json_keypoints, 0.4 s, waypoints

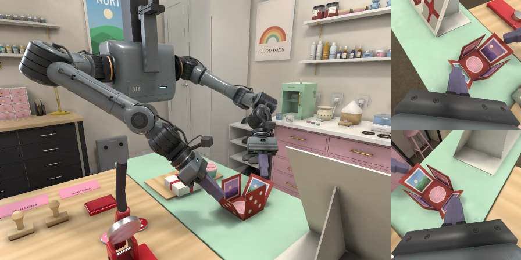R 654 -108 83, 51 47 -72, 68 -73 0, 0. L 658 91 83, 50 -48 -72, -70 -71 -1, 0. Base. Camera 1048 -489 407, -76 59 -25, 62 79 -2
{"right": {"points": [593.3, -164.1, 169.8, 647.6, -100.4, 83.2, 661.2, -115.0, 83.3]}, "left": {"points": [598.0, 149.0, 170.0, 650.5, 84.2, 83.1, 664.5, 98.5, 83.2]}, "base": [0.0, 0.0, 0.000]}

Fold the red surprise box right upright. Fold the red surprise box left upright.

{"right": {"points": [615.4, -140.5, 184.8, 647.8, -71.7, 91.5, 664.6, -82.6, 91.4]}, "left": {"points": [619.1, 125.7, 184.2, 649.2, 55.4, 91.2, 666.4, 65.6, 91.2]}, "base": [0.2, 0.1, 0.000]}
